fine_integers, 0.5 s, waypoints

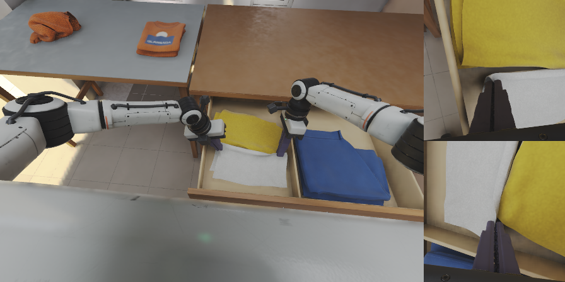R 471 -226 38, -34 0 -94, 94 -1 -34, 3. L 471 12 39, 10 -34 -93, -1 -94 34, 2. Base. Head 6 60. Camera 136 6 668, 50 5 -87, 10 -100 0
47095,-22616,3847,-20490,-20178,3520,262,47145,1176,3920,27873,75,1460,192,0,0,0,981,10497

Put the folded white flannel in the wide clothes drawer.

47091,-22620,3844,-20490,-20175,3523,569,47857,1363,3310,27840,66,1551,287,-3,1,0,972,10497
